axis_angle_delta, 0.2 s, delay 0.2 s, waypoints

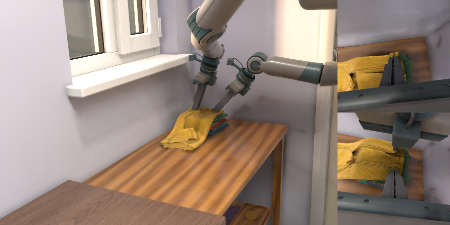R 601 -140 864, 64 16 -75, 30 -95 5, 2. L 696 -111 862, 35 7 -93, 30 -95 4, 3. Base. Camera -388 1035 1285, 71 -65 -27, -68 -73 -5

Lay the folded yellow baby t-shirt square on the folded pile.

right position: -0.1 -0.1 -0.5; rotation: 0.98 0.18 -0.07 0.3; gripper: 0.0
left position: 0.0 -0.1 -0.5; gripper: 0.0
base: 0.0 0.0 0.0
